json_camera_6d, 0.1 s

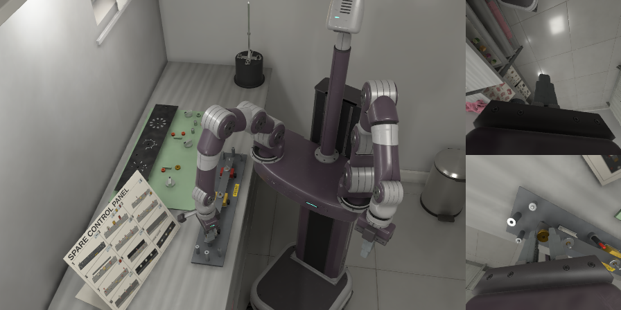R -89 293 1733, 4 72 70, -46 -61 65, 24. L 389 283 1372, -11 82 56, 78 42 -47, 0. Base. Camera 2309, -3 -72 -69
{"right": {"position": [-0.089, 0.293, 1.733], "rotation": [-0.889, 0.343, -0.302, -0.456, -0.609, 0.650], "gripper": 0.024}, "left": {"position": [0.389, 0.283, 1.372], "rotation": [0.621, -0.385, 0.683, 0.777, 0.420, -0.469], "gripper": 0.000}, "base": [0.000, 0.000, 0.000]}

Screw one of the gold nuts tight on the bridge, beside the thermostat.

{"right": {"position": [-0.089, 0.298, 1.736], "rotation": [-0.889, 0.342, -0.303, -0.456, -0.608, 0.650], "gripper": 0.016}, "left": {"position": [0.388, 0.283, 1.372], "rotation": [0.621, -0.386, 0.683, 0.777, 0.420, -0.469], "gripper": 0.000}, "base": [0.000, 0.000, 0.000]}
